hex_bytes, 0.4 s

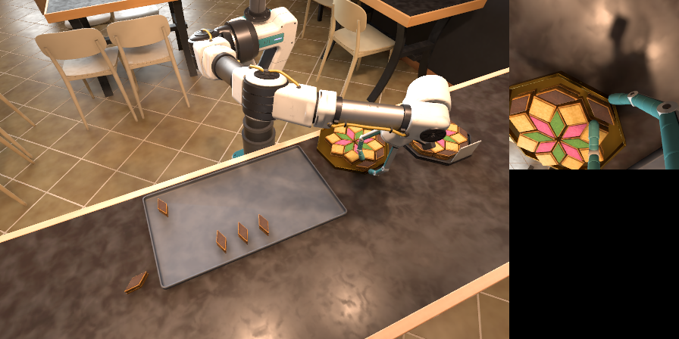R 329 689 600, -12 97 22, -89 -1 -46, 114, tips 0 -138 177, 27 15 200, -20 11 200. Base. Camera 721, -3 77 64, 100 4 0

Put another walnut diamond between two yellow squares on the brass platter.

75D80382C80080080058B8008008007FC80C7F2800800800800800800
